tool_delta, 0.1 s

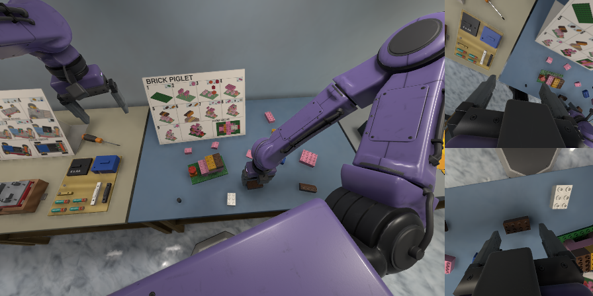R 129 637 257, -1 100 0, -99 -1 -13, 82. L -330 355 346, 0 100 0, 92 0 38, 94. Base. Camera 695, 0 84 54, 100 0 0

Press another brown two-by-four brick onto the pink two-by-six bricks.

R503496507500500496500 L500499501 B500500500
